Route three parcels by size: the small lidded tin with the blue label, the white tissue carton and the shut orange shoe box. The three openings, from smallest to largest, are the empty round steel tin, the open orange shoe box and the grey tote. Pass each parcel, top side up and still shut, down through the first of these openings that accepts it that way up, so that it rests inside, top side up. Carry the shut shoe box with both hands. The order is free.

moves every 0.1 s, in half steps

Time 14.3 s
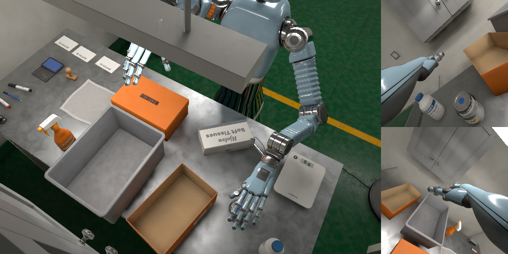C558 R468670419500600500446500416072t583614581i528696599m505710603r483695602l463666593e456673499 L547754330489598483553521582055t560361561i529296587m505282591r481294588l456325577e627742416

Ri501510486m499511486r496517481l491511484
Rt487512489i501507490m500505492r498507490 Lt497498500
Rt496503498i501504494l498504494 Lt499500500
R509512506501502494500t496503499i500502497l498503494e499498506 L503498515508500502500
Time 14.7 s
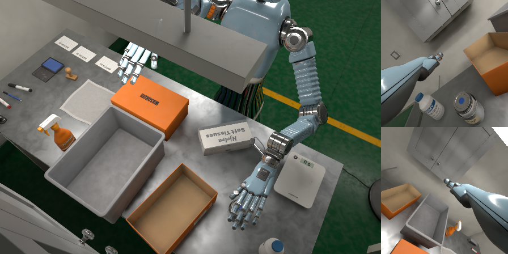C558 R468670419501600500446500416056t562638561i529704588m505717592r480706588l457673582e456673499 L547754331488598484553520583054t557359561i529296587m505282591r481294588l456325576e627742416

R535540518508504481500t497502500e495492519 L505494548527498508500
R557560530513506472500t498501500l499502496e493488531 L507492578542498514500
R564568533514508468500t497501500e493482537 L509492586549498518500
R564572533514508464500l500501498e492492535 L509494586549498518500
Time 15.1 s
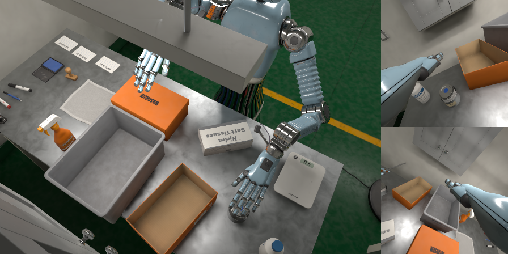C558 R479682424518598507443517419055t559640561i529704587m505717592r480706587l455675577e455670505 L548753346479597509550502586054t557360561i529296587m505282591r481294588l456325576e630743417

R563572531515508462500e492512519 L508494582548500515500
R563574531515510462500e489528510 L508496582546500513500
R562574533514508466500 L507496586544498512500
R564572533513506470500 L508496590544498514500
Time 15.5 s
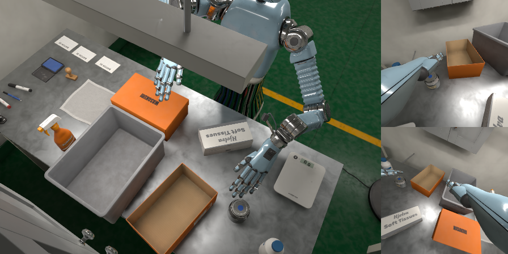C558 R496700432547587516447542427054t557641561i529704587m505717592r480706587l455676577e453675508 L550751368468584544550476583054t557360561i529296587m505282591r481294588l456325576e633744420

R564572533513506470500 L507496592546500515500
R564574533514508468500 L508498588546500515500
R564574533513508470500 L507500584544500514500
R564574533513506470500 L505500585546500515500
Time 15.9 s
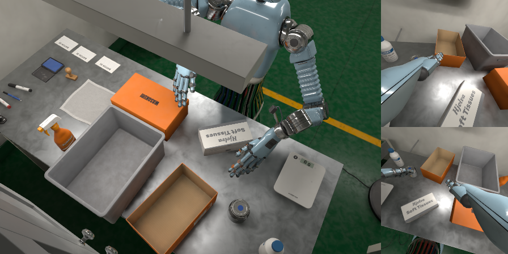C558 R510714439564574520453559434054t557641561i529704587m505717592r480706587l455676577e451684509 L551750386460564565553458574054t557360561i529296587m505282591r481294588l456325576e635750426

R564574533514508466500e494564507 L506500588550498516500
R564576533514508464500 L506502590552498516500
R564576533514508464500 L507502592552500516500
R564574535514508466500 L506500579542500514500
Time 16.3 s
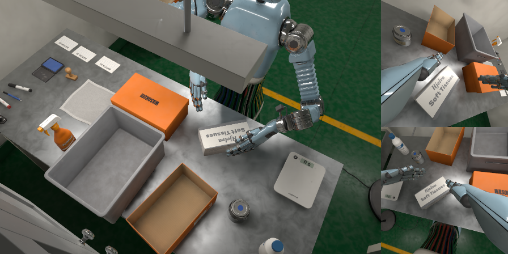C558 R527732447584549523470578445054t557641561i529704587m505717592r480706587l455676577e450698512 L552749409452527584559439553054t557360561i529296587m505282591r481294588l456325576e637757436

R564576535514508468500 L502500544523500507500
R555564529513508472500
R529534515 L500500500
hold
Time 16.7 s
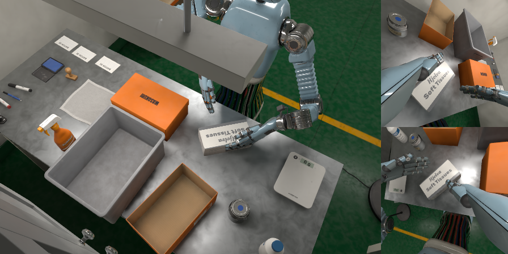C558 R537742452592533522481585451054t557641561i529704587m505717592r480706587l455676577e451710515 L552748412452521585560437549054t557360561i529296587m505282591r481294588l456325576e637759439

hold
R498498500500500500500
hold
hold
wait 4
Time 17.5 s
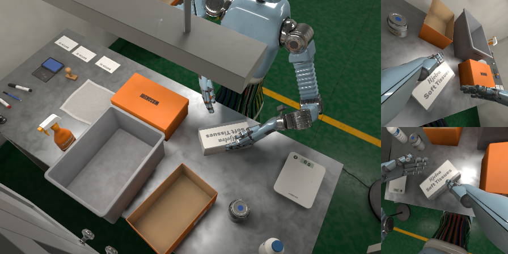C558 R536742452592533522481585451054t557641561i529704587m505717592r480706587l455676577e451710515 L552749412452521585560437549054t557360561i529296587m505282591r481294588l456325576e637759439

R499538504491502496500 L499532504
R497576505481502492500 L499564506e496522542
R496588509478502491500 L496574507
R494584507479504491500 L496570509
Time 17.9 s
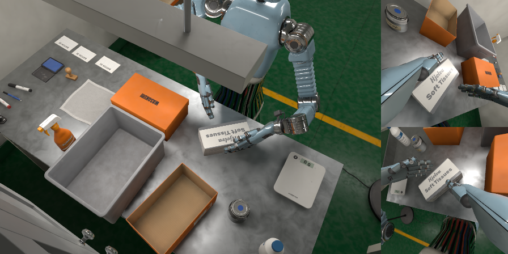C558 R536752452593531519484581444054t557641561i529704587m505717592r480706587l456676577e453719527 L552757413452521585560437549054t557360561i529296587m505282591r481294588l456325576e637763446

R499566498485504492500 L498556516500500500500
R503544488491504496500 L497536522
R505522481494504499500 L495518523500498500500
R504508472498508500500 L494506517500496500500
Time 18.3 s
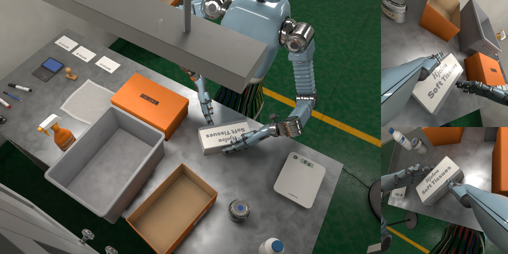C558 R536765450595528513487576436054t557641561i529704587m505717592r480706587l456676577e456727533 L551768417452520585560437549054t557360561i529296587m505282591r481294588l456325576e637766453

R507502463496518499500 L493500503500490500500
R510502455494526499500 L493498488500484500500l500501502
R513504452494528499500i504500500 L492498482502482500500
R514504450492530498500 L490500479502482500500l500501502
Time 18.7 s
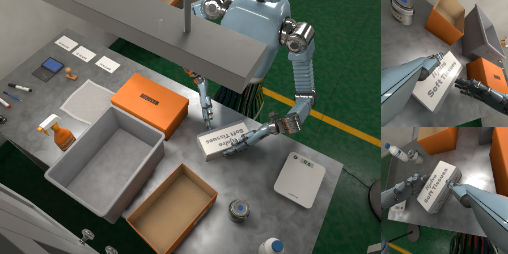C558 R538766440596528496476574437054t557641561i527705586m505717592r480706587l456676577e459734528 L549769414442522579554437556055t557360561i529295586m505282591r481293587l456325576e637767456

R514502448492530498500i504499501 L490500479502480500500
R514500448492530498500i504499501 L490498479501480502500m500501502r499501502
R515502446492530498500 L490498479501482502500i500501502
R515504446492528498500i503498502 L490498479502482500500
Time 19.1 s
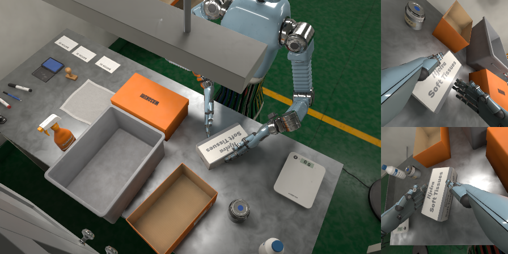C558 R540766428592526472461571441054t557641561i529705585m505717592r480706587l456676577e468746521 L547769409431521569545437564055t557360561i529295586m504282591r480294588l456325578e635768458

R513502444492528498500i503498503 L489498479502482500500r500501501l500499500
R513502444492530500500 L487498478501482502500m500501501l500499499
R514502442492530500500i503498504 L487500478500482502500i501501502
R514502440492530500500i502498504e558534454 L487500478500482502500l500499498
